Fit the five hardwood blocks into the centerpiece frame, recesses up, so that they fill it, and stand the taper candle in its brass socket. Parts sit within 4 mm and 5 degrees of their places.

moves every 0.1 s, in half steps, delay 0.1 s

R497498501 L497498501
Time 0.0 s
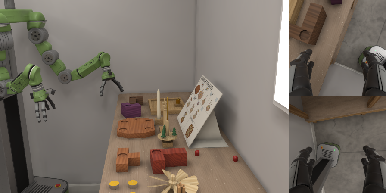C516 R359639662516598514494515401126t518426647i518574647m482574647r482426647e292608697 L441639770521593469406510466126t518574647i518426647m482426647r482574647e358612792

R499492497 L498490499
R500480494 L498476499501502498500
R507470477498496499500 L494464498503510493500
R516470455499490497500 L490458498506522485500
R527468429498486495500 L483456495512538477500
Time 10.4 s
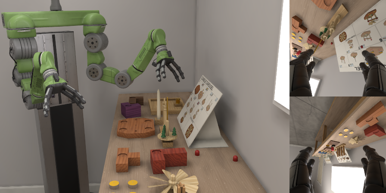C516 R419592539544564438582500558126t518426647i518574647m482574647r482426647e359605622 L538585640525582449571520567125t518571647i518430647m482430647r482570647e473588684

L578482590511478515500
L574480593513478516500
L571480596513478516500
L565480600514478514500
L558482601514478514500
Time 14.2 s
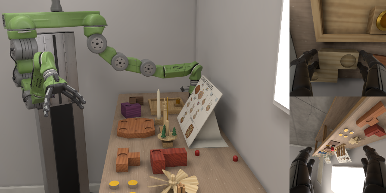C516 R419592539544565438582500558126t518426647i518574647m482574647r482426647e359605623 L578655719499600500498500600108t518563648i518440649m482440649r482561649e502584705

Lt500504499i500493498m500493498r500506498
hold
Lt500502499
L497498501
hold
Lt500492500i500505500m500505500r500495500
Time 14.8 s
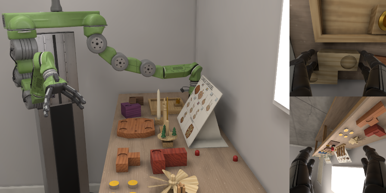C516 R419592539544565438582500558126t518426647i518574647m482574647r482426647e359605623 L578655719500600500498500600118t518567647i518433647m482433647r482566647e502585705

Lt500487500i500510500m500510500r500490500
Li500511500m500511500r500489500
Lt500493500i500510500m500510500r500490500
Lt500504501i500502501m500502501r500498501
Lt500493502i500518502m500518502r500482502
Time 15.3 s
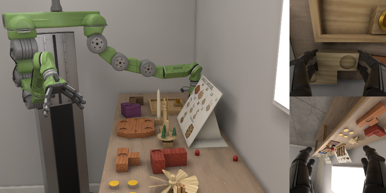C516 R419592539544565438582500558126t518426647i518574647m482574647r482426647e359605623 L578655719500600500498500600097t518557647i518443647m482444647r482556647e502585705

Lt500480501i500535499m500535499r500465499
Lt500473499i500543495m500542495r500456495
Li500541495
Lm500541495
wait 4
L496498500
hold
hold
L496484500
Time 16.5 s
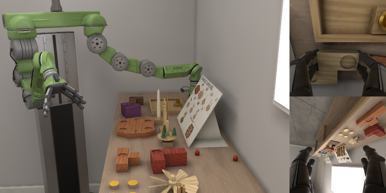C516 R419592539544565438582500558126t518426647i518574647m482574647r482426647e359605623 L578655719500600500498500600093t518555648i518446648m482446648r482555648e502585705

L493468501
L490446503
L479430504
L454424512
L429430521
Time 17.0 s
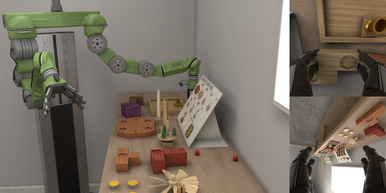C516 R419592539544565438582500558126t518426647i518574647m482574647r482426647e359605623 L575643720500600500498500600093t518555648i518446648m482446648r482555648e499585704

L411446528500498500500
L401464535
L398482543499498502500
L406500546498498504500
L426522539498498504500
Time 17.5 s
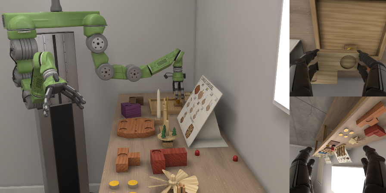C516 R419592539544564438582500558126t518426647i518574647m482574647r482426647e359605622 L548634730502600500496500600093t518555648i518446648m482446648r482555648e477593706

L450538527
R498500499 L472540515
L489532506
L496518500
L496508500
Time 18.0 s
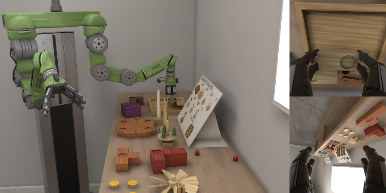C516 R419592539544565438582500558126t518426647i518574647m482574647r482426647e359605622 L542643734500600500496500600093t518555648i518446648m482446648r482555648e472598707

L496502500
hold
hold
hold
hold
L498500499501498498500
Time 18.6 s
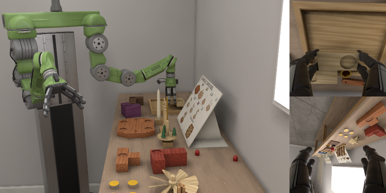C516 R419592539544565438582500558126t518426647i518574647m482574647r482426647e359605622 L541644734500600500496500600093t518555648i518446648m482446648r482555648e471599707

L498504499
L496508500
L497506501500500500500
L497506501
L497506501
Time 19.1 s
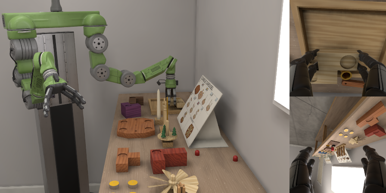C516 R419592539544565438582500558126t518426647i518574647m482574647r482426647e359605622 L541646734500600501495499600093t518555648i518446648m482446648r482555648e471600706

L497506503
L498504504
L498504504
L497506501
L497508501
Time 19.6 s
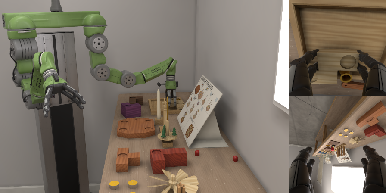C516 R419592539544565438582500558126t518426647i518574647m482574647r482426647e359605622 L542648734500600501495499600093t518555648i518446648m482446648r482555648e471601707

L500508500
L500506500
L497508501
L497508501
L497506501
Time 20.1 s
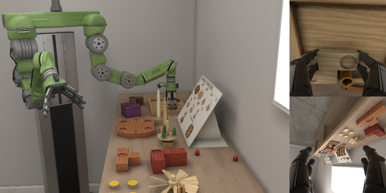C516 R419592539544565438582500558126t518426647i518574647m482574647r482426647e359605622 L542651734500600501495499600093t518555648i518446648m482446648r482555648e471602706

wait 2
Lt500482501i500531498m500531498r500467498
Lt500494501i500511501m500511501r500489501
Lt500501500i500499500m500499500r500501500
Lt500501500i500499500m500499500r500501500
Lt500501500i500498500m500498500r500501500
L496494498t500502500i500498500m500498500r500502500
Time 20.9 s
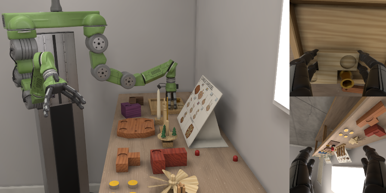C516 R419592539544565438582500558126t518426647i518574647m482574647r482426647e359605622 L542652734500600500495500600098t518557648i518444648m482444648r482557648e471603707

L496484498t500507499i500494500m500494500r500506500
L498468499i500493499m500493499r500507499
L498442499500502500500t500504499i500495499m500495499
L498418495501506498500r500501499
L500394485504516491500
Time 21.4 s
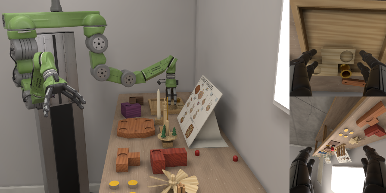C516 R419592539544565438582500558126t518426647i518574647m482574647r482426647e359605622 L542643734501600501496499600111t518564647i518437647m482437647r482564647e471600707

L502378473506526485500r500500499
Re500502500 L506376455508534480500r500501500e479444476
L510384437511536474500m500499500
L514396419512540470500
L514410408513542469500
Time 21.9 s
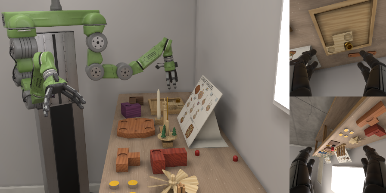C516 R419592539544565438582500558126t518426647i518574647m482574647r482426647e359605622 L545612722521598506522489597111t518564647i518437647m482436647r482564646e467588702

L512422397511542468500
L511434388509544467500
L510448381508548469500
L505458377510548470500
L499468374509550471500
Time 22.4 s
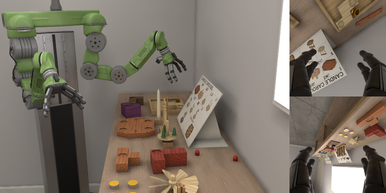C516 R419592539544565438582500558126t518426647i518574647m482574647r482426647e359605622 L549594692551586501554468578111t518564647i518437647m482436647r482564647e461591692

L496476373509552473500
L492484371510552476500
L488490370511552479500
L481494371512554481500
L477498372516554483500
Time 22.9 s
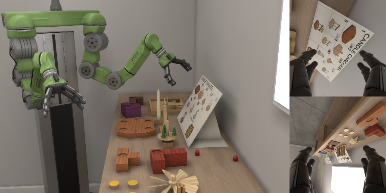C516 R419592539544565438582500558126t518426647i518574647m482574647r482426647e359605622 L548588656565574481573447542111t518564647i518437647m482436647r482564647e457598684

L470502371517554485500
L465504373517556490500
L460504376520556493500
L455504378521554496500
L448506379524554499500
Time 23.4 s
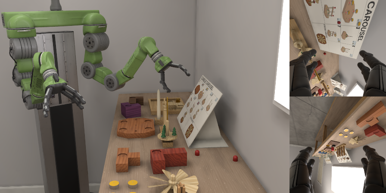C516 R419592539544565438582500558126t518426647i518574647m482574647r482426647e359605622 L537589617556573462575436487111t518564647i518437647m482436647r482564647e457597673

L442508382525554502500
L439512384526552504500
L434516387528550505500
L430522391529550508500
L426528394530550510500
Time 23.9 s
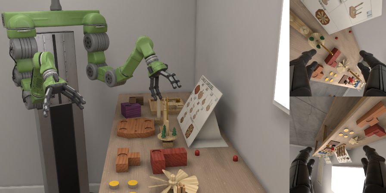C516 R419592539544565438582500558126t518426647i518574647m482574647r482426647e359605622 L520594585534586461559448438111t518564647i518437647m482436647r482564647e459586658

L423534397531548513500
L423542402531544513500
L423554408531544513500
L424564415531542513500
L429578426530538512500
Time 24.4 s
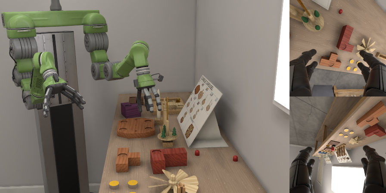C516 R418592538544564438582500558126t518426647i518574647m482574647r482426647e359606623 L498607559510598481530478407111t518564647i518437647m482436647r482564647e459573636

L437590438528536511500
L452602454524532510500
L466604471517528507500
L480594485509518504500
L493574497504510502500
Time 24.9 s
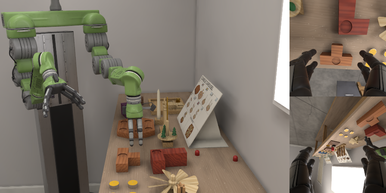C516 R418592538544565438582500558126t518426647i518574647m482574647r482426647e359606623 L486631548501600499505499400111t518564647i518437647m482436647r482564647e458568622

L498550504
L501530507497500501500
L500512504
L500504504
hold
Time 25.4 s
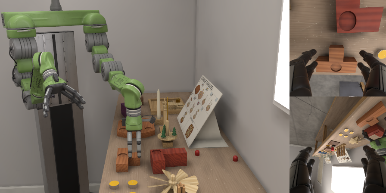C516 R418592539544564438582500558126t518426647i518574647m482574647r482426647e359606623 L486641548500600500502500400111t518564647i518437647m482436647r482564647e458571620

hold
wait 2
L500498504
L501498507
hold
L500498504
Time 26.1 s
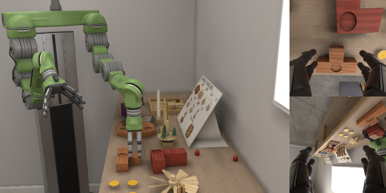C516 R418592538544565438582500558126t518426647i518574647m482574647r482426647e359606623 L486642548500600500502500400111t518564647i518437647m482436647r482564647e459572620

hold
hold
L496508505t500494500i500505500m500505500r500494500
L496518505501502498500t500488500i500510500m500510500r500489500
L496526505t500489500i500511500m500511500r500488500
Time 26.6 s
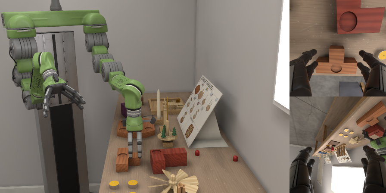C516 R418592538544565438582500558126t518426647i518574647m482574647r482426647e359606623 L486644548500600500502500400101t518558647i518441647m482440647r482559647e458573620

L497526503t500493500i500511500m500511500r500488500
L498526506t500496500i500511500m500511500r500488500
L498524504t500496500i500510500m500511500r500495500
L498522504t500494500i500504500m500504500r500495500
L498516504t500493500i500503500m500504500r500496500
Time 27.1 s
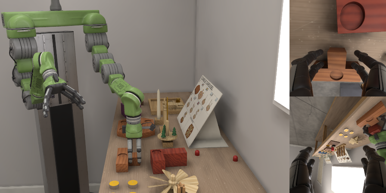C516 R418592538544565438582500558126t518426647i518574647m482574647r482426647e359606623 L486651548500600501501501400076t518548647i518456647m482456647r482545647e458574619

L500508504t500500501i500506500m500506500r500493500
Lt500491499i500521497m500521497r500479497
Lt500499500i500500499m500500499r500501500
Lt500501499i500496500m500496500r500504500
Lt500498500i500501501m500499501r500499501
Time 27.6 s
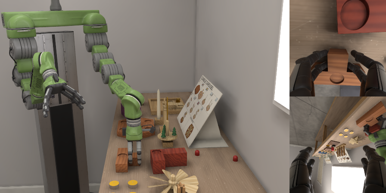C516 R418592538544565438582500558126t518426647i518574647m482574647r482426647e359606623 L486652548500600500501500400064t518543647i518463646m482463646r482538646e459575619

Lt500490500i500508501m500500501r500491501
Lt500488500i500511500m500500501r500488500
Lt500488500i500505500m500498500r500495500
Lt500499499i500504499m500505499r500496499
Lt500492497i500517495m500519496r500483495
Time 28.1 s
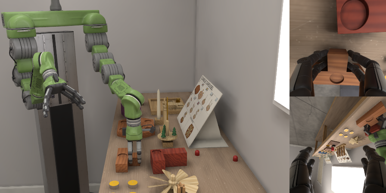C516 R418592538544565438582500558126t518426647i518574647m482574647r482426647e359606623 L486652548500600500501500400046t518531647i518469647m482462647r482530647e459575619

Lt500482494i500532488m500533490r500469488
Lt500475491i500540483m500536486r500461482
L498496504i500538484r500461483
Lt500476492m500534487
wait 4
L498494504
hold
hold
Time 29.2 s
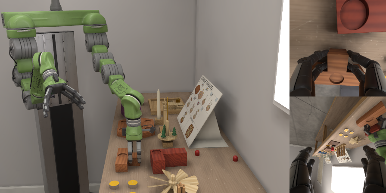C516 R418592538544565438582500558126t518426647i518574647m482574647r482426647e359606623 L486652548500600500501500400043t518530645i518471646m482470645r482528646e458575619

hold
L496482509498498499500
L496466516496494498500
L490456535494486500500
L484446554490476498500e479564563
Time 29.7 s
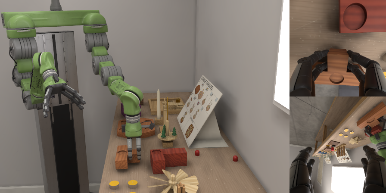C516 R418592538544565438582500558126t518426647i518574647m482574647r482426647e359606623 L485647551502600497507497400042t518530645i518471646m482470645r482528646e456580625

Re502502496 L478442575486462497500e472578586
L475440589480450496500
L473442597477442499500
L473446599473440502500
L473446599472440504500
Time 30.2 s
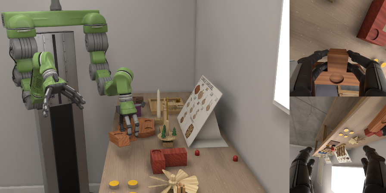C516 R418592539545565438581500558126t518426647i518574647m482574647r482426647e359606622 L480632571509598481544479413042t518530645i518471646m482470645r482528646e448597647

L473446599473440508500
L475452593475448509500
L479458584480460507500
L482468564487472505500
L487478542493484506500
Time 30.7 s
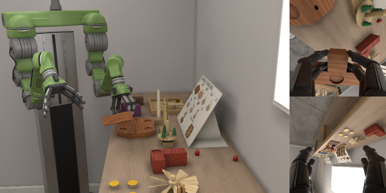C516 R418592539544564438581500558126t518426647i518574647m482574647r482426647e359606622 L473619595517591463578464449042t518530645i518471646m482470645r482528646e439607674

L491488527496492505500
L496492516499496502500
L499496508500498500500
hold
L498498504
